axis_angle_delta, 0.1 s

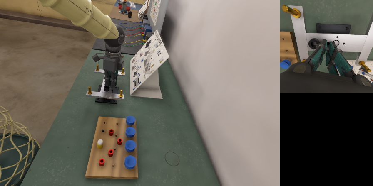R 774 12 954, -1 1 -100, 34 94 1, 9. Camera 762 -584 1390, 21 75 -62, 98 -13 17

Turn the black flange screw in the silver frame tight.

position: 0.1 -0.1 0.0; rotation: -0.25 0.05 -0.97 2.2; gripper: 0.0
